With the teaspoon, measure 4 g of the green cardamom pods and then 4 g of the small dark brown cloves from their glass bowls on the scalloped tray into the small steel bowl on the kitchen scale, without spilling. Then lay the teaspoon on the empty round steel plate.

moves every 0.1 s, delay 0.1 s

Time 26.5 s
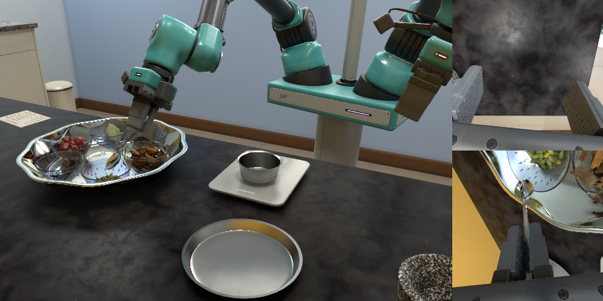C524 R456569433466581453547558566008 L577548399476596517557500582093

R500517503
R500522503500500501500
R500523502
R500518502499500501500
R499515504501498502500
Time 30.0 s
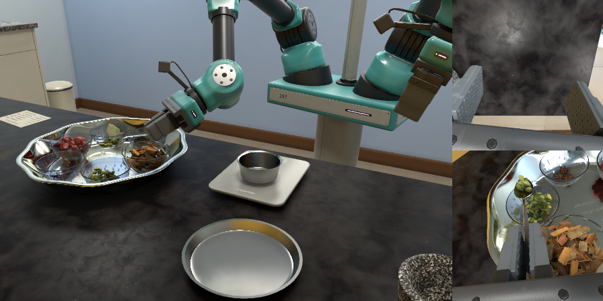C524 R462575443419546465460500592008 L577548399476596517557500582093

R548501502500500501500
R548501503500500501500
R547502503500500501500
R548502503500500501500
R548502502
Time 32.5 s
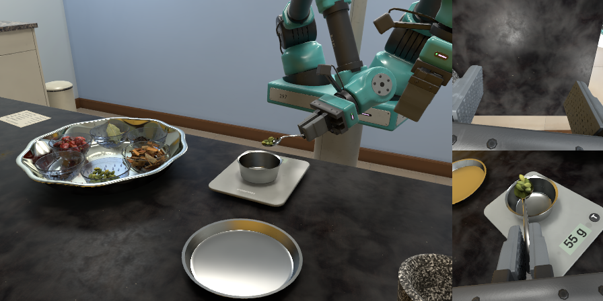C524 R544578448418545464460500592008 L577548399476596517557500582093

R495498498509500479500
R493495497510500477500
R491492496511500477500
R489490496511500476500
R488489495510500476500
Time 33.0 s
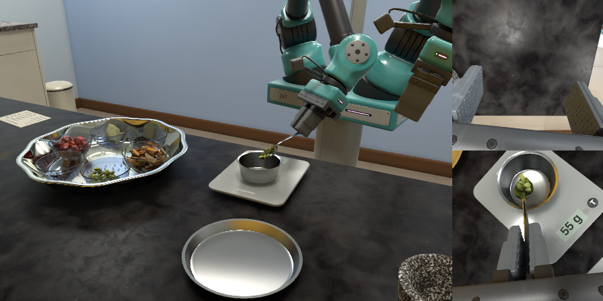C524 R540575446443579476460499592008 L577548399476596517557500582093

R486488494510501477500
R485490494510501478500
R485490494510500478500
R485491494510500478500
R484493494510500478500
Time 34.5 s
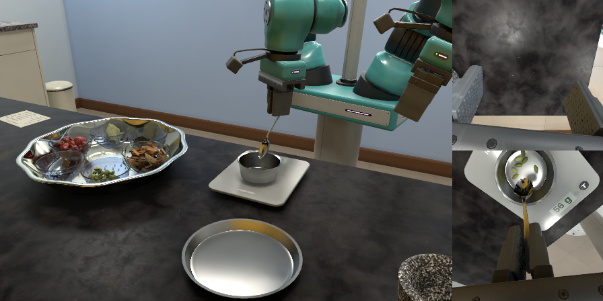C524 R529563442493600498460499592008 L577548399476596517557500582093

R496494504488503518500
R476497500489506510500
R456499497491509503500
R445499494491510499500
R438500493491511497500
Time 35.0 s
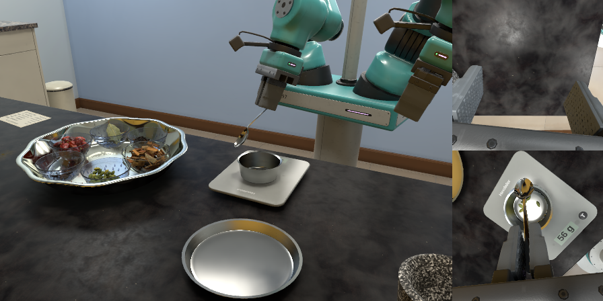C524 R521561443469594482468507595008 L577548399476596517557500582093

R439500494491511496500
R438501494491511496500
R439500493491510496500
R441501493491511496500
R441501494490512496500
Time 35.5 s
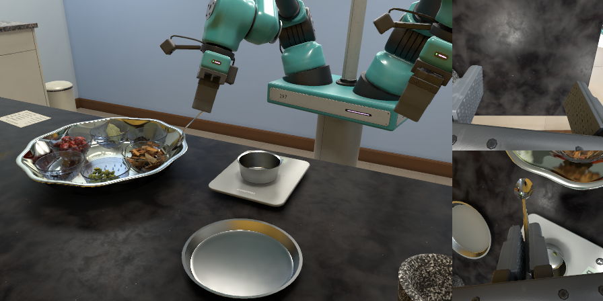C524 R488561439472592473489525596008 L577548399476596517557500582093

R448506495488515495500
R455511496485518494500
R465514496483520493500
R472515497483520492500
R483512497488515494500
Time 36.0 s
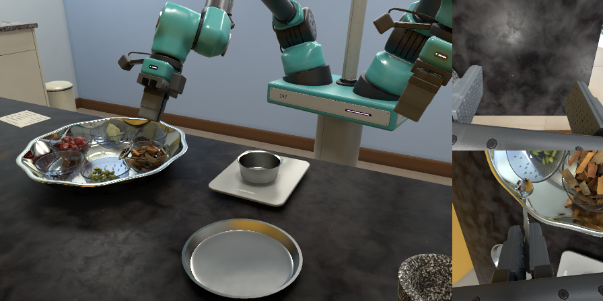C524 R460566437471586458525549583008 L577548399476596517557500582093

R490508499493509497500
R497503499496504499500
hold
hold
R499503501
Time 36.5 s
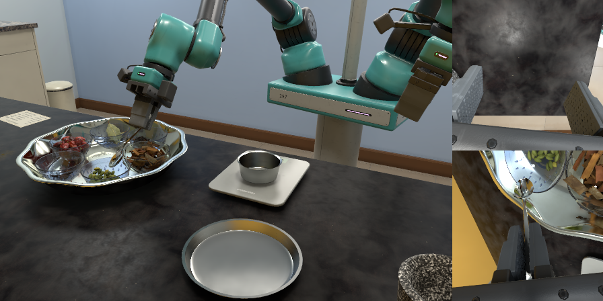C524 R456569436469583453537556574008 L577548399476596517557500582093

R499509501
R499517501
R499521501
R499522501
R500520502500499501500
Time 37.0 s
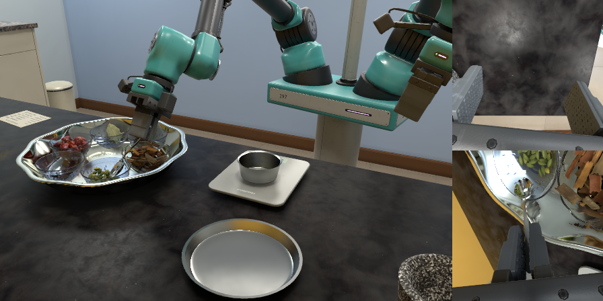C524 R456575436469583453537556574008 L577548399476596517557500582093

R498515503500498502500
R496511503502496503500
R496508503507490505500
R495506504511486507500
R495505506511487508500
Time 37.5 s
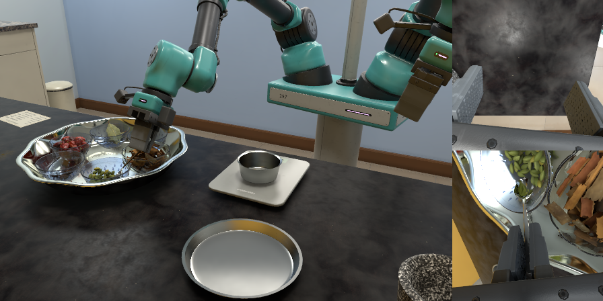C524 R454583438469584455525553581008 L577548399476596517557500582093

R495505507509489507500
R493504507508490506500
R492504507508491506500
R493503507511488507500
R495503506515484508500
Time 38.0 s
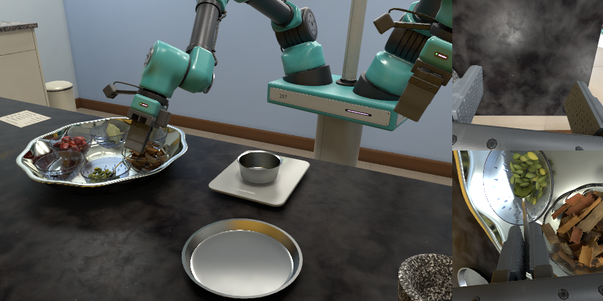C524 R451584441466585461502542591008 L577548399476596517557500582093

R497502505517482509500
R499502504517482511500
R499502505516482513500
R498502506514485513500
R496500506508490512500
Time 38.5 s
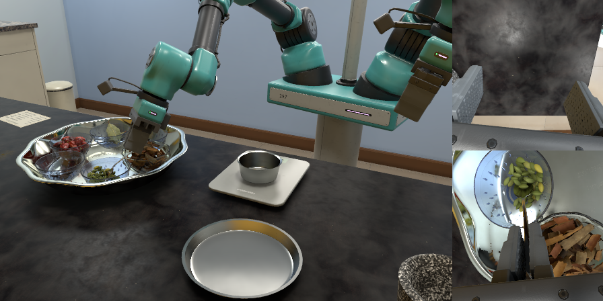C524 R449585444458587475463508593008 L577548399476596517557500582093

R497499506502495511500
R497497507497498511500
R499498506495499511500
R501499504494500511500
R504498502494500511500
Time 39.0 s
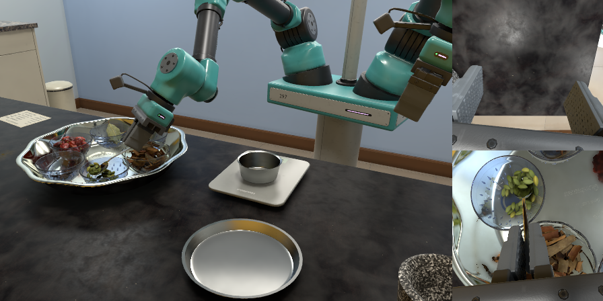C524 R448584447442576472456499590008 L577548399476596517557500582093

R506495499494499510500
R508493496495499509500
R509491495495500509500
R509489495495500509500
R508486495495500509500
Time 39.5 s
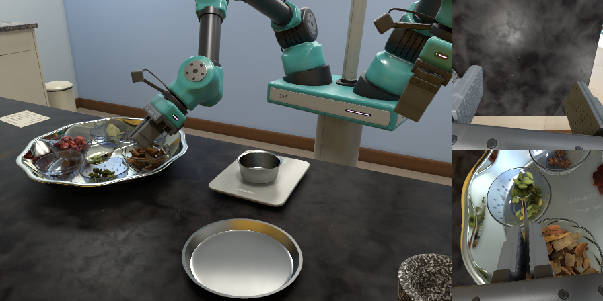C524 R452581446429561465456500590008 L577548399476596517557500582093

R510485495495500510500
R515487497496500510500
R522491499496500508500
R532496500497501505500
R541500501
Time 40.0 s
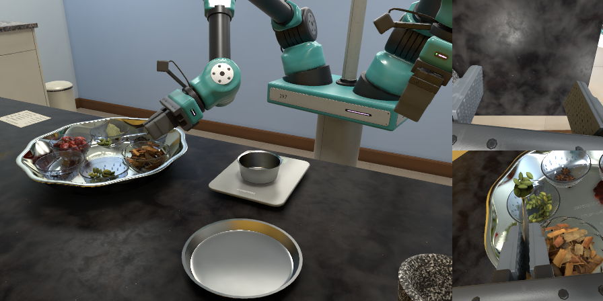C524 R461575445420546461456500590008 L577548399476596517557500582093

R546501502500501501500
R547501502500501501500
R547502501500501501500
R547502502
R547502502500501501500
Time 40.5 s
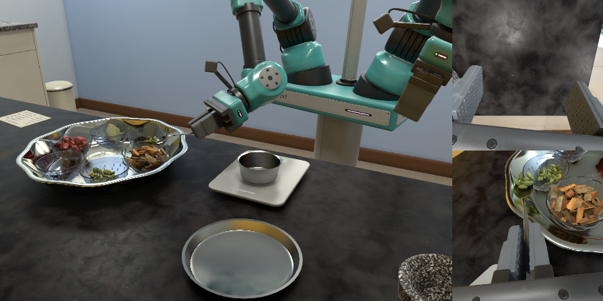C524 R486575445419544462457500590008 L577548399476596517557500582093

R546502502
R547502502499501501500
R546501502499501501500
R546502501500501501500
R546502501500501501500
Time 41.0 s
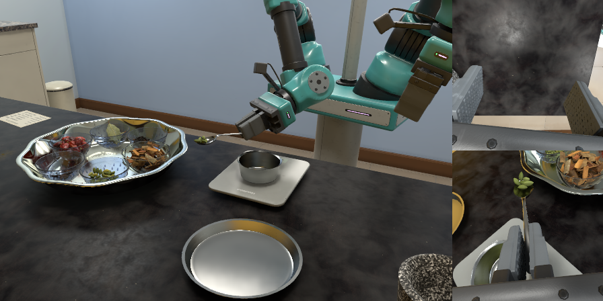C524 R511576447417542463459500591008 L577548399476596517557500582093

R547502502
R547502502499501501500
R546501502
R542501502
R530501501500501501500
